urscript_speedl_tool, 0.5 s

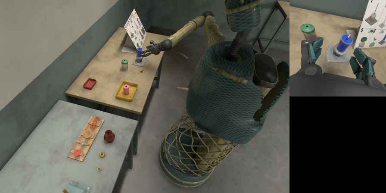R 50 861 1297, -70 57 43, 53 0 85, 88. Base. Camera 1014, 4 74 67, 100 -5 0

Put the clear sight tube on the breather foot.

speedl(in_tool([0.052, -0.216, 0.109, 0.26, -0.03, -0.19]), a=5)
rq_move(53)
set_base([0.000, 0.000, 0.000])
